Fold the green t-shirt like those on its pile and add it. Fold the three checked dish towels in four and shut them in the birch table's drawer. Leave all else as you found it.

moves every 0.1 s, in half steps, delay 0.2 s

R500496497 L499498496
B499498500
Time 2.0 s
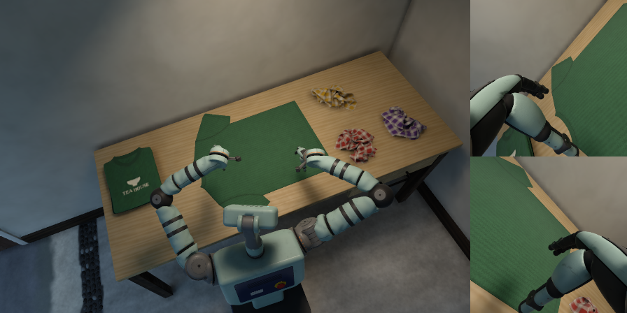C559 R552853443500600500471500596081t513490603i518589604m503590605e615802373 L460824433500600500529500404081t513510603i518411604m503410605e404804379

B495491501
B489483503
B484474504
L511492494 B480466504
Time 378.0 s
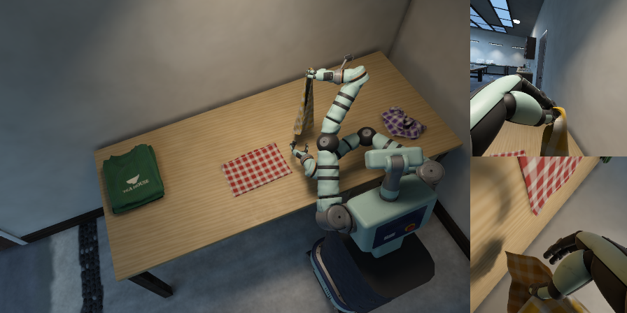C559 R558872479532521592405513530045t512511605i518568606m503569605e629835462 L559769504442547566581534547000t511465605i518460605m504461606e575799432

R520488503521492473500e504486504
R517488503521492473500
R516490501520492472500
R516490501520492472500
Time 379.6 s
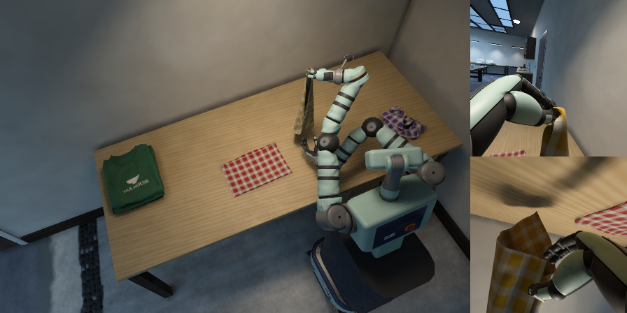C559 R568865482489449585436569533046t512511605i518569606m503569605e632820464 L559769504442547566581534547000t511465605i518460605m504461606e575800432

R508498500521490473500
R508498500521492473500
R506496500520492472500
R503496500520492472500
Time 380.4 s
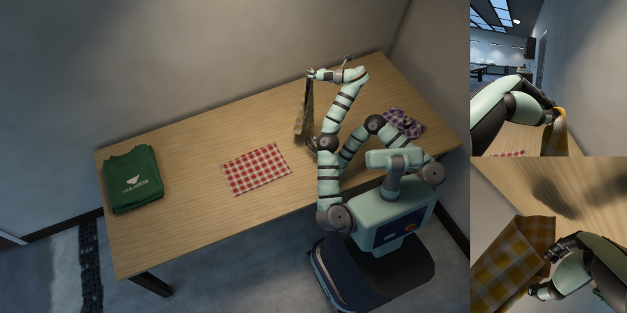C559 R569865483455438564461579548046t512511605i518569606m503569605e634816465 L559769504442547566581534547000t511465605i518460605m504461606e575799432

R486514526e500524506
R496504507
hold
hold
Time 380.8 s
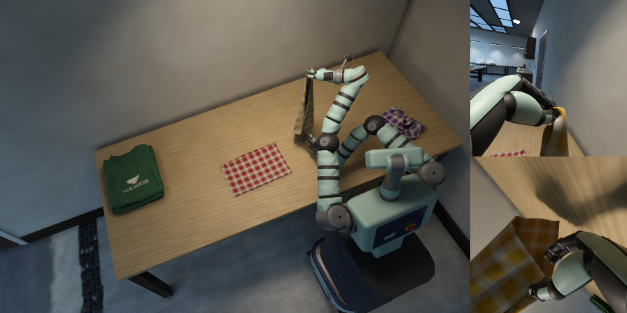C559 R566869489453438563463579549046t512511605i518569606m503569605e634820466 L559769504442547566581534547000t511465605i518460605m504461606e575800432

hold
hold
R496496504
R493496510
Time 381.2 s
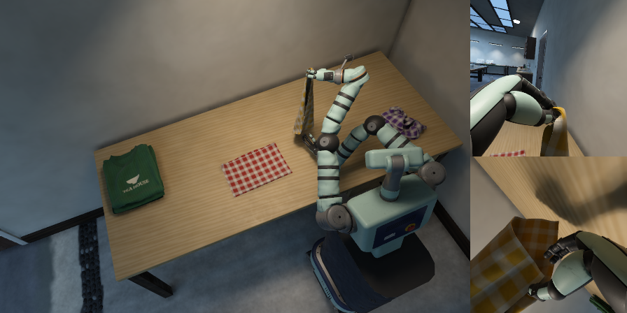C559 R566869489453438563463579549046t512511605i518569606m503569605e634820465 L559769504442547566581534547000t511465605i518460605m504461606e575799432

R492496511
R490494510e504508504
R490494510e509512508
R492494511e507510507
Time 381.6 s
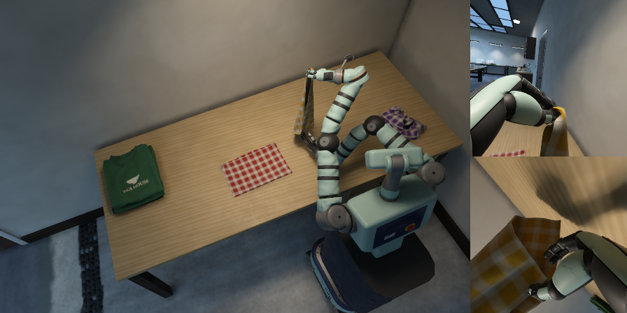C559 R564869492453438563463579549046t512511605i518569606m503569605e634820466 L559769504442547566581534547000t511465605i518460605m504461606e575799432

R492494511
R490490510
R492486509
R494484506
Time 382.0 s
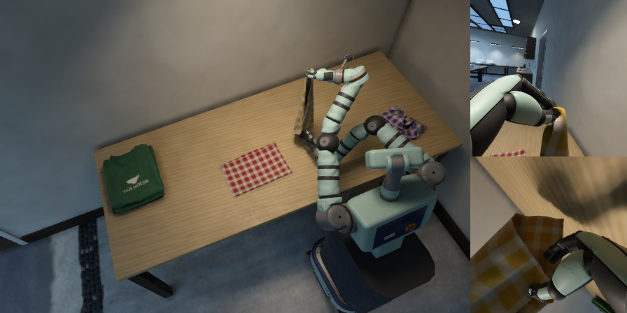C559 R562868495453438563463579549046t512511605i518569606m503569605e635821466 L559769504442547566581534547000t511465605i518460605m504461606e575799432

R496482504
R497482503
hold
R500494497
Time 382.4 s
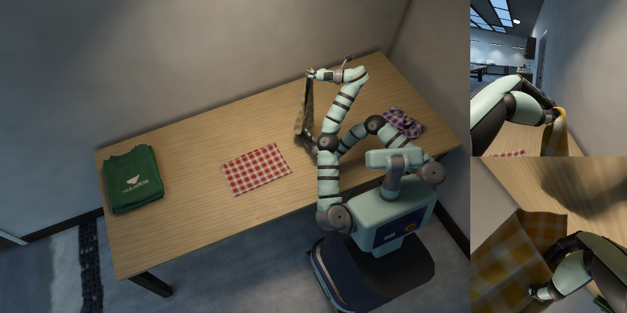C559 R560865496453438563463579549046t512511605i518569606m503569605e635819466 L559769504442547566581534547000t511465605i518460605m504461606e575799432

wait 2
Rt500503500i500497500m500497500
Rt500505500i500495500m500495500
Rt500505500
Rt500505500i500494500m500495500
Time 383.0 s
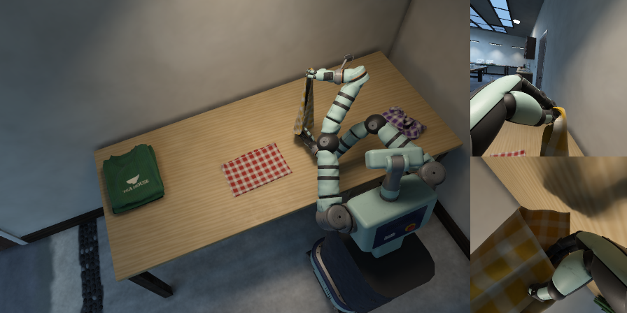C559 R560864496453438563463579549043t512512605i518567606m503567605e635819466 L559769504442547566581534547000t511465605i518460605m504461606e575799432

Rt500504500i500494500m500495500
Rt500504500i500494500m500495500
Rt500504500i500494500m500495500
Rt500504500i500494500m500495500
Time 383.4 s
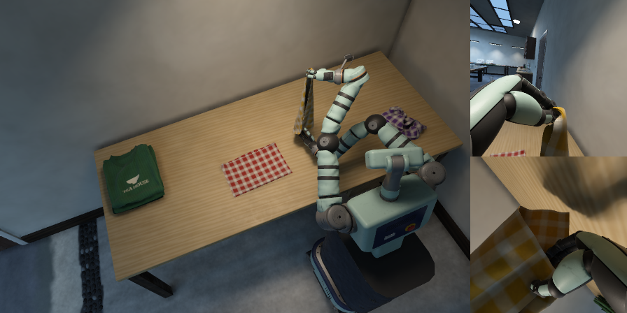C559 R560864496453438563463579549031t513517605i518560606m503561605e635819466 L559769504442547566581534547000t511465605i518460605m504461606e575799432

Rt500504500i500494500m500495500
Rt500505500i500494500m500495500
Rt500505500i500493500m500495500
Rt500505500i500493500m500495500
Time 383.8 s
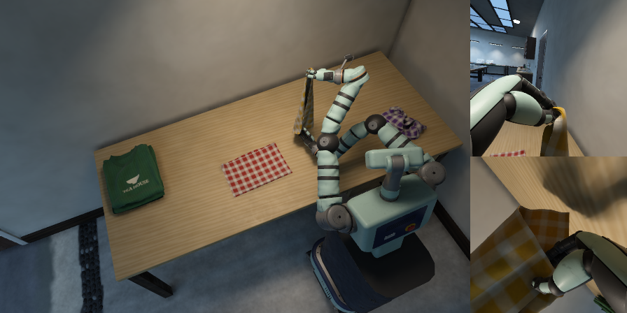C559 R560864496453438563463579549020t513522605i518553606m503555605e635819466 L559769504442547566581534547000t511465605i518460605m504461606e575799432

Rt500505500i500493499m500495500
Rt500505500i500493499m500495500
Rt500506500i500494499m500495500
Rt500506500i500495499m500495500
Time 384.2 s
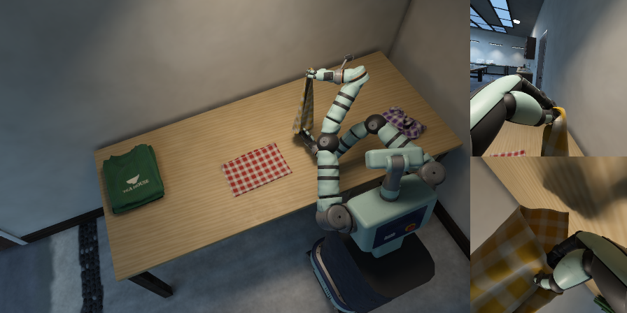C559 R560864496453438563463579549007t513527605i518545606m503549605e635819466 L559769504442547566581534547000t511465605i518460605m504461606e575799432

Rt500506500i500496499m500495500
Rt500507500m500495500
Rt500509499m500495500
Rt501509499m500499500
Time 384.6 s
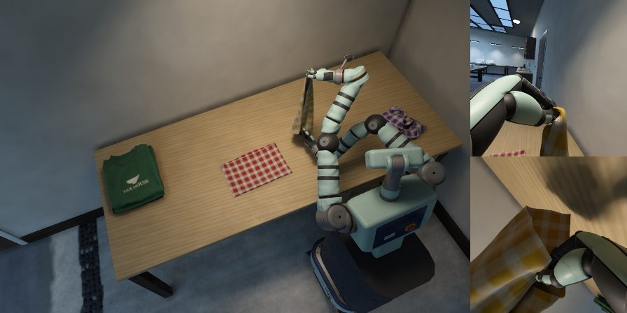C559 R560864496453438563463579549000t512531606i519542605m503543605e635819466 L559769504442547566581534547000t511465605i518460605m504461606e575799432

Rt502518493i498489495m501495497
Rt504531487i497482491m501490494
Rt505537481i495478487m502486492
Ri495479488m500486493
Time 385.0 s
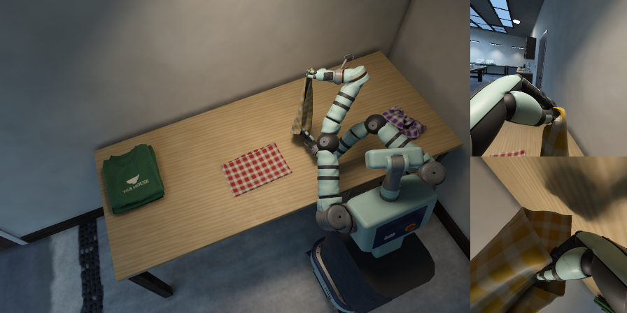C559 R560864496453438563463579549000t512534606i520540605m503542606e635819466 L559769504442547566581534547000t511465605i518460605m504461606e575799432

hold
hold
hold
hold
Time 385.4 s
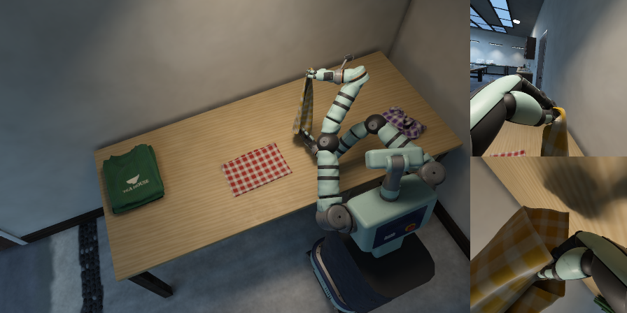C559 R560864496453438563463579549000t512536605i519541605m503539605e635819466 L559769504442547566581534547000t511465605i518460605m504461606e575799432

hold
hold
hold
hold
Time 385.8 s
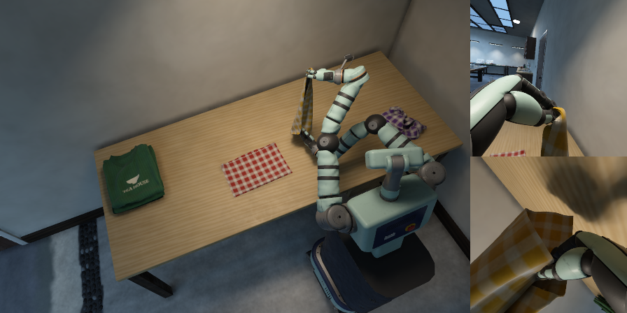C559 R560864496453438563463579549000t512536605i518541605m503539605e635819466 L559769504442547566581534547000t511465605i518460605m504461606e575799432

hold
hold
hold
hold
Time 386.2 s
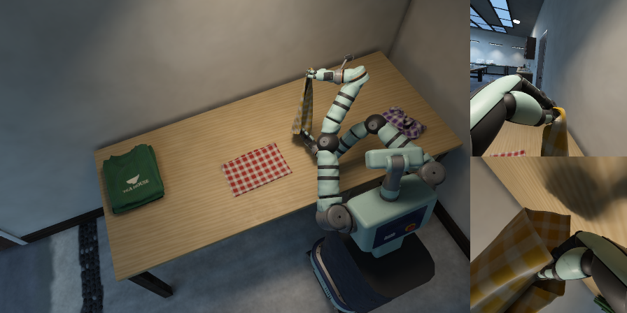C559 R560864496453438563463579549000t512536605i518541605m503539605e635819466 L559769504442547566581534547000t511465605i518460605m504461606e575799432

hold
hold
hold
hold
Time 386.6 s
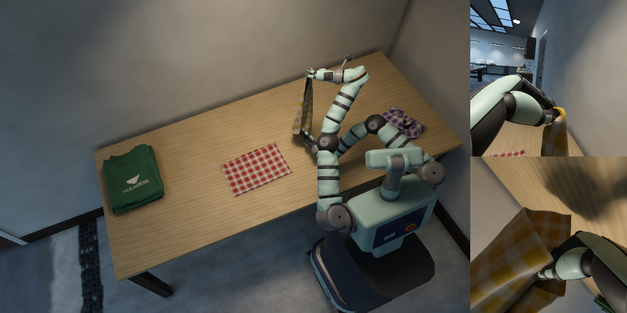C559 R560864496453438563463579549000t512536605i518541605m503539605e635819466 L559769504442547566581534547000t511465605i518460605m504461606e575799432

hold
hold
hold
hold
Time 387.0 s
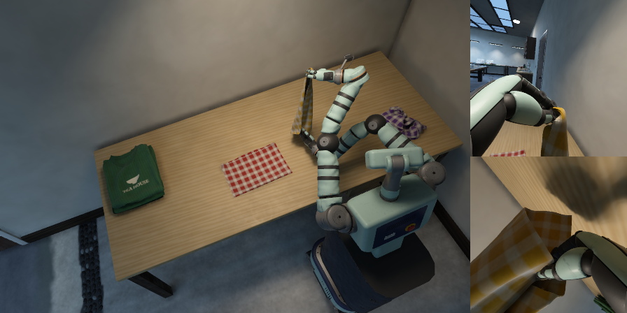C559 R560864496453438563463579549000t512536605i518541605m503539605e635819466 L559769504442547566581534547000t511465605i518460605m504461606e575799432

hold
R520488491490494490500 L500498494499504499500
R538480484479490482500 L499498493494508497500e492514506
R542476483476490479500 L500498492494510497500
R538476484476492482500 L499500493494508497500
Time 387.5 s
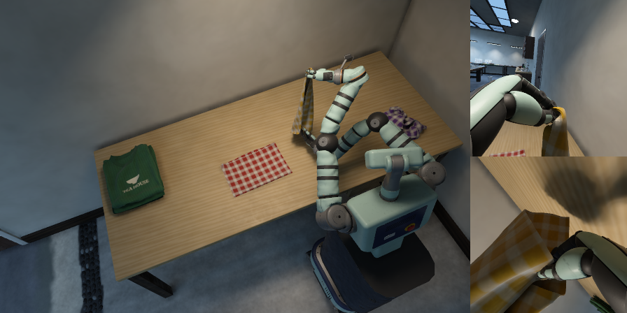C559 R564863495446447566467585541000t512536605i518541605m503538605e639811467 L559769504444549567583534544000t511465605i518460605m504461606e574801433

R531480488477494495500 L496500493494508497500
R524484493479498510500 L494500494494508497500
R518486496482502521500 L496500496496506499500m501512492e492510503
R516486496482502527500e526510517 L499498496496506499500
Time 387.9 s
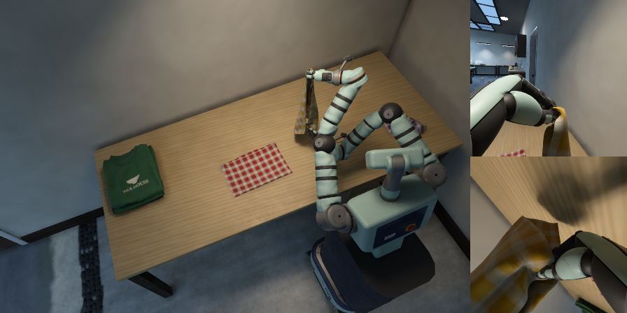C559 R570859493441461571469592525000t512536605i518541605m503538605e648801469 L558770503450553568587534536000t511465605i518460605m504461606e571803433

R514488497482504530500e521512518 L499500496496508499500
R513486496483504528500 L499496493496508499500
R511488494483504528500 L497498494496506499500
R511488494483504528500e516514510 L499498493496506499500e499510504
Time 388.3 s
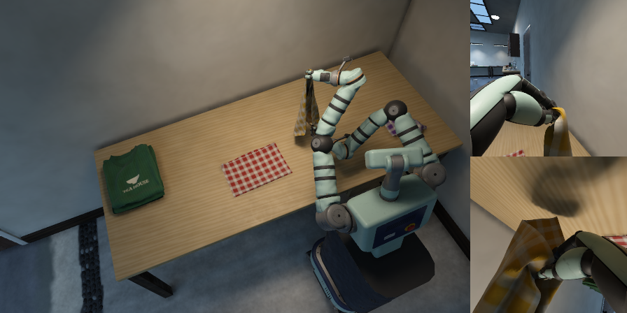C559 R574857493452460578450586513000t512536605i518541605m503538605e654803472 L558770503454556569589535530000t510464605i518460605m503460606e569804434

R511490494485504530500e520526517 L499500493496508499500
R510490496485504530500 L497498494496508499500
R508490494483502528500 L497498494496506499500
R507490496483502528500 L499500496496506499500e500508503
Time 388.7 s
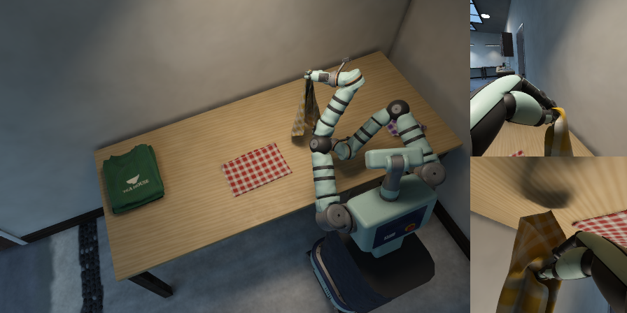C559 R576855492463461584433574505000t512536605i519541605m503538605e658808476 L558770503459559569591535524000t510464605i518460605m503460606e568806434

R508488497483504528500 L499498496497508497500
R510488499482504530500 L497498494497508497500
R508486497483504531500e514520508 L496498493496506499500
R508488497483504528500 L499498493496506499500
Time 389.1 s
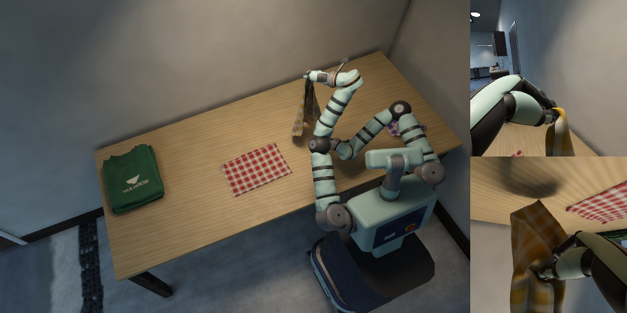C559 R579854492474466590418557497000t512536605i519541605m503538605e663814479 L557771502464562570592534518000t510465605i518460605m503461606e567807435

R508486497483504528500 L499498493496508499500
R510486499483504528500 L497500494496508499500e499506504
R510486501483504528500 L496500496496506499500
R511484503483504528500 L497498494496506499500
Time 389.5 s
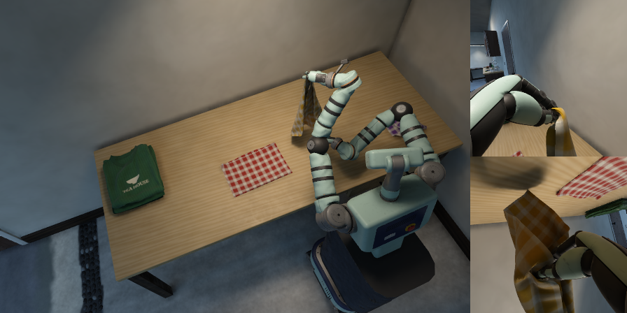C559 R581852493483474595407537494000t513536605i519541605m503538605e666818480 L557771502468564569594533512000t510464605i518461605m503461606e566808435

R513482501482504527500 L497498494496508499500
R513482501480504523500e518506504 L496498493494510500500
R514478503476506519500e518494501 L496500493493512501500
R514478503473508513500 L496500493493512501500
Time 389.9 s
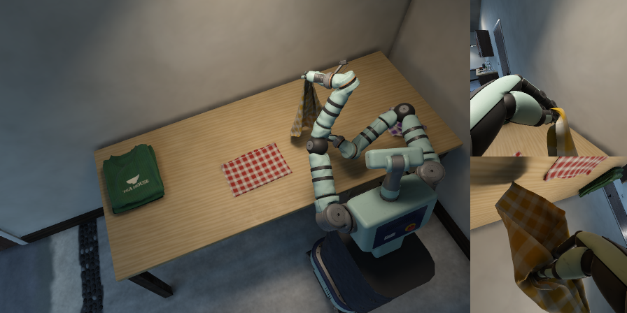C559 R584849494491486599402517493000t513536605i519541605m503538605e671821482 L556771502473567569594533505000t510465605i518461605m503460606e565809435

R510486501483504506500 L497498494
L499498496499502499500
R500496497500500500500
Rm501491494
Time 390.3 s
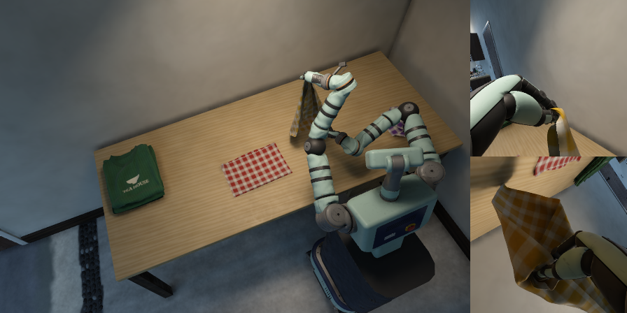C559 R586847494494498600401511494000t513536605i519541605m503538605e674820482 L555772501476570568594533499000t510465605i518461605m503460606e563810435

hold
hold
L501496496
hold
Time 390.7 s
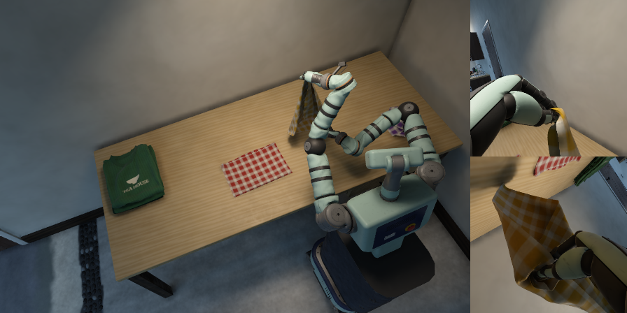C559 R586847495494498600401511494000t513536605i519541605m504538605e674820482 L555772501476570568594533499000t510465605i518461605m503460606e563810435

hold
hold
hold
R509486503487504504500 L497498494496506501500
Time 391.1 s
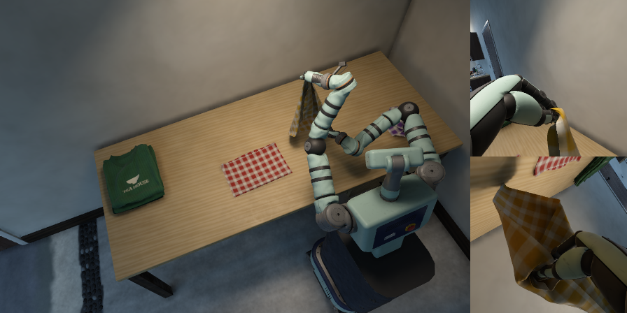C559 R586847495494498600401511494000t513536605i519541605m504538605e674820482 L555772501476570568594533499000t510465605i518461605m503460606e563809435

R516476507472508509500 L496498493493512501500
R520472508468508510500 L494500492493514501500
R520470508469508512500 L493502493492514500500
R520470511469508512500 L491502494492514500500
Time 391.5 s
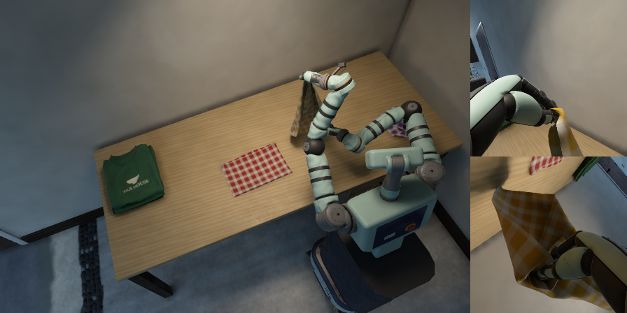C559 R589844496498514599400505497000t513536605i519541605m504538605e678817481 L555772501480572566594534491000t510464605i518461605m503460606e561810435

R521470513469508512500 L491502494490514501500
R523468514469508512500 L493502493490514501500
R523466514469508509500e532472490 L493502493493514501500
R524464515469508509500e531472488 L491504492493514501500
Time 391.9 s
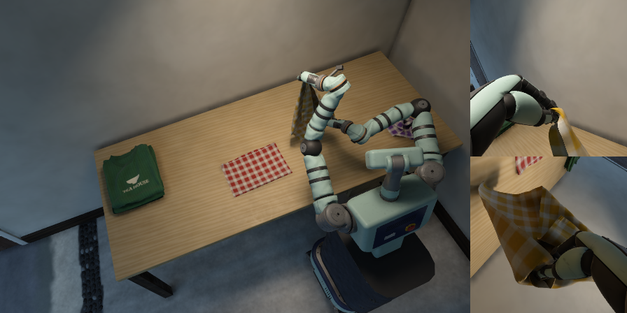C559 R594839499502537593400497503000t513536605i519541605m504538605e685812480 L553774500487577563592534479000t510464605i518461605m503460606e558811434

R524462515469508512500e535478490 L489504492490514501500
R527464518470504513500 L489506494490518504500
R528458522472500512500 L490504496489524509500
R530456527473500513500 L489508494487528510500
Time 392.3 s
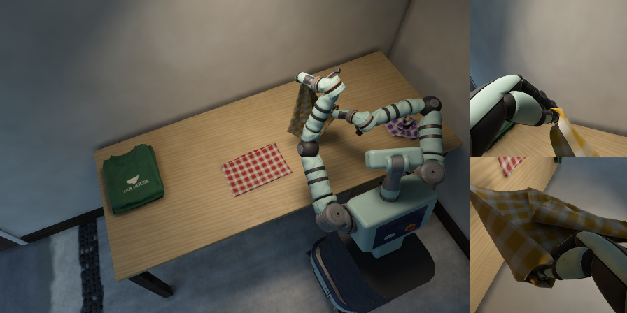C559 R599832503502558581401490509000t513536605i519541605m504538605e694807477 L551775499492580559588534466000t510464605i518461604m503460606e555812434

R529452531472498514500 L486510494487530510500
R529452534472496514500 L483514497487530510500
R529448539475498514500 L483514497487528513500
R529448539475498514500 L483514497487528513500
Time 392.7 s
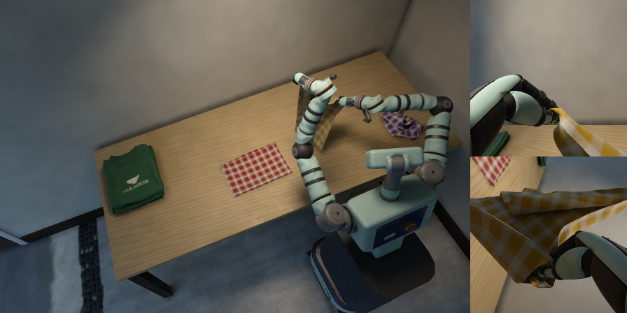C559 R605823510494574567402482511000t513536605i519541605m504538605e703805474 L548778499497586552575536444000t510464605i518461604m503460606e548814432

R527450538475496514500 L484514499489530511500
R526452537479496513500 L484516499490530513500
R523454534485498510500 L484516499493530513500
R520456531489498509500 L487514499496530513500
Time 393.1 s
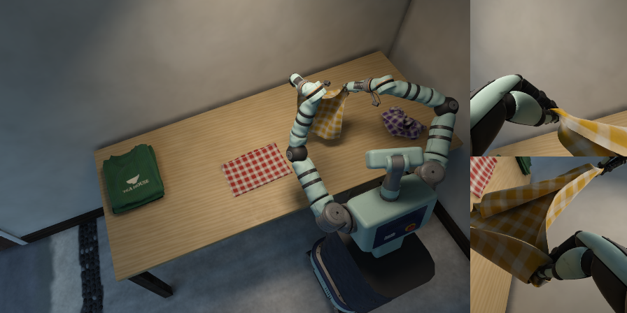C559 R611813518484584552404475512000t513536605i519541605m504538605e706805473 L545782499499590544557537426000t510464605i518461604m503460606e542816431

R520458531492496506500 L484516499499530513500
R520458531494496506500 L486516500500530514500
R517458531494496506500 L487518502500530514500
R517458531494496506500 L487518502500530514500
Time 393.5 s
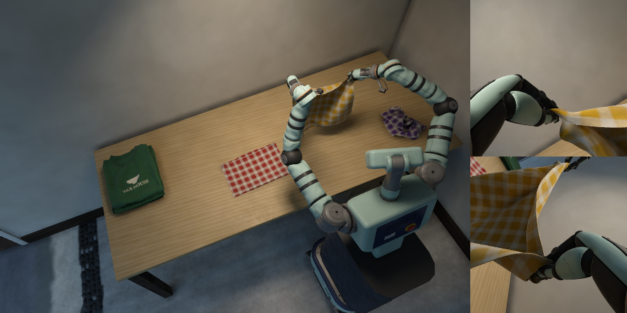C559 R616803527478587544405470512000t513536605i519541605m504538605e705804474 L542787500499590543531541414000t509464605i518461604m503460606e537821429

R516458532494496506500 L486518503500532514500
R514458531494496506500 L486520503499532513500
R512464528494496506500 L489518503499528513500
R507476516 L494510500500516508500
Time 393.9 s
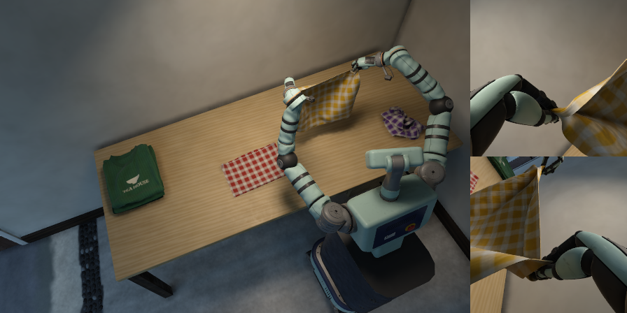C559 R619796533473588539406467510000t513536605i519541605m504538605e699803475 L539791502500591542508542410000t509464605i518461604m503459606e533825427

hold
hold
hold
L499496496
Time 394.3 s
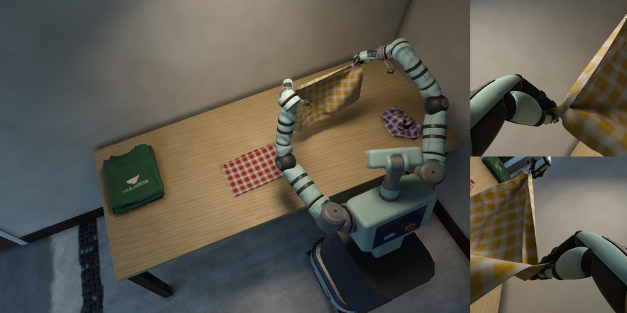C559 R620793536471588538407466509000t513536605i519541605m504538605e696802475 L538793502500591542500542409000t509464605i518461604m503459606e532826427

hold
hold
hold
hold
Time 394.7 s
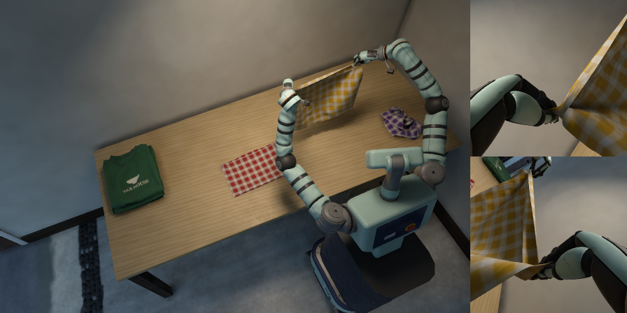C559 R620793536471588538407466509000t513536605i519541605m504539605e696802475 L538793502500591542500542409000t509464605i518461604m503459606e532826427

hold
hold
hold
hold
